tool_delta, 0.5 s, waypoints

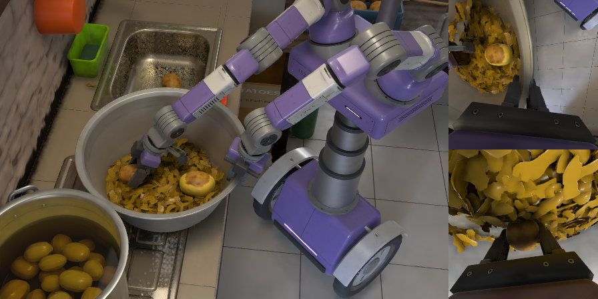R -226 1330 1047, -50 86 -10, 10 -6 -99, 58. L 59 1208 946, -23 97 11, 88 25 -41, 19. Camera 2184, 2 76 65, 100 -2 0

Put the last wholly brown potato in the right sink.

R486496459500501499476 L500500499498500499481
